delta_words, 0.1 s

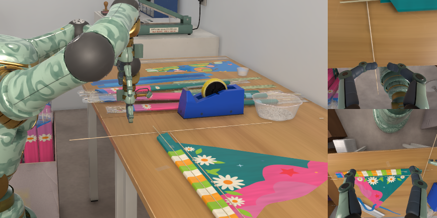R -82 317 1085, 0 100 0, -29 0 96, 83, tips 0 -50 96, 0 49 97. L -88 499 1343, 2 100 1, 19 1 -98, 13, tips 0 12 85, 0 -12 85. Camera 1271, 1 32 95, 100 -3 0

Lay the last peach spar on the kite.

R right 0 L left 15 down 4 away 14 tipnear 1 ccw 5 tipleft 1 open 1t500501500i500500500
